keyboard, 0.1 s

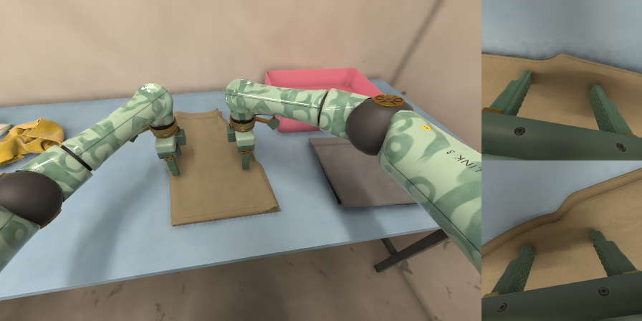R 9 463 437, 2 100 0, 15 -1 -99, 76. L -198 462 411, 0 100 -1, -14 1 99, 75. Base. Head -8 48. Camera 490, 0 74 67, 100 0 0

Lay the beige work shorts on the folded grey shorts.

R> f1 L> f1
